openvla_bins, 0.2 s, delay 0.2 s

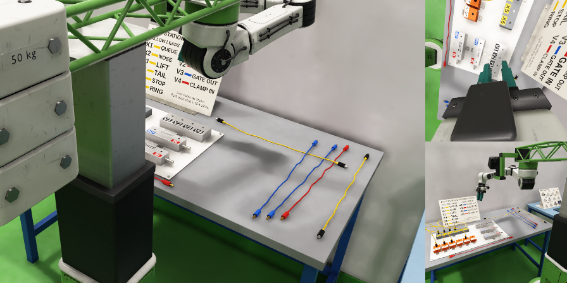R -110 -312 1722, -39 78 49, 4 -52 85, 26. Base. Camera 1813, 8 -85 -53

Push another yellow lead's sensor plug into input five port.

127 141 136 128 128 128 70 128 128 128
